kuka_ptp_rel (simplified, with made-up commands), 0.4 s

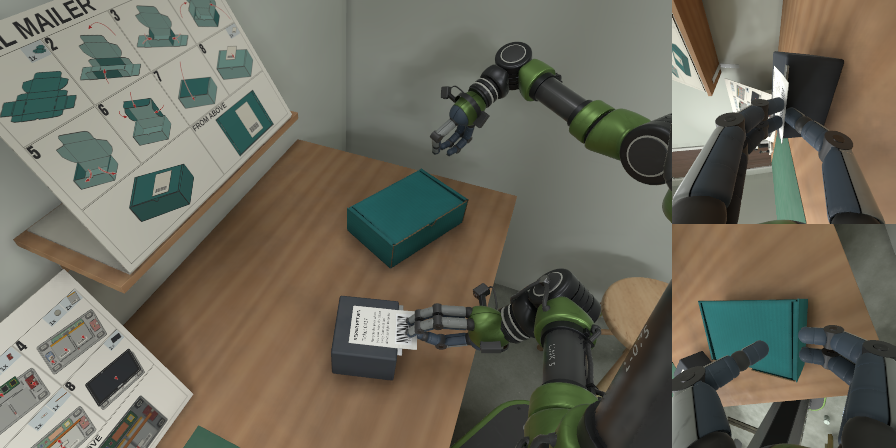R joints 7 20 77 63 -96 81, 616 -136 142, 18 38 -91, 11 -93 -36, 29, tips 0 -24 130, 12 22 131, -12 22 131. L joints -59 -25 103 -36 -90 110, 325 195 78, 67 72 -21, -15 -15 -98, 0, tips 0 8 147, 12 -8 148, -12 -8 148. Torso joints 667. Camera 62 541 740, 59 -41 -70, -58 -82 -1

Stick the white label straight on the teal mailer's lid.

R: PTP_REL {A1 0.01, A2 -0.03, A3 0.06, A4 0.01, A5 -0.02, A6 0.01}
R: GRIP(30.1)
L: PTP_REL {A1 -3.86, A2 -0.68, A3 6.38, A4 0.56, A5 -6.86, A6 -0.25}
L: SET_thumb({thumb_x 0.0, thumb_y -5.9, thumb_z -4.1})
L: SET_index({index_x 0.0, index_y 3.3, index_z -3.3})
L: SET_middle({middle_x 0.0, middle_y 5.8, middle_z -3.1})
